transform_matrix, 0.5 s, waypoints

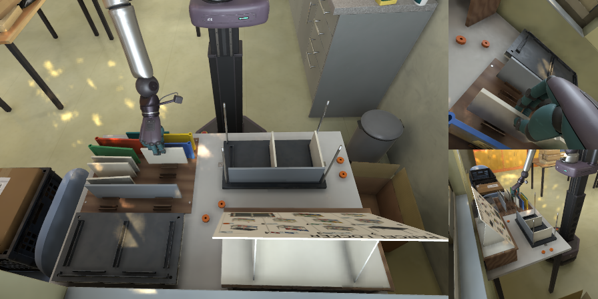R 502 -225 132, 0 0 -100, 100 0 0, 3, tips 15 38 124, 24 55 126, 6 56 125, -10 40 61, -21 40 54. Base. Camera 1058 71 917, -57 -6 -82, -3 100 -6
matrix: -0.001 1.000 0.003 0.502 1.000 0.001 0.000 -0.225 0.000 0.003 -1.000 0.132; gripper: 0.003; thumb: 0.015 0.038 0.124; index: 0.024 0.055 0.126; middle: 0.006 0.056 0.125; ring: -0.010 0.040 0.061; little: -0.021 0.040 0.054
base: 0.000 0.000 0.000

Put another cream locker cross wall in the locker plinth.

matrix: -0.162 0.987 -0.005 0.500 0.987 0.162 -0.003 -0.182 -0.002 -0.005 -1.000 0.213; gripper: 0.000; thumb: 0.017 0.049 0.120; index: 0.022 0.048 0.123; middle: 0.006 0.050 0.122; ring: -0.010 0.042 0.056; little: -0.022 0.042 0.051
base: 0.000 0.001 0.000
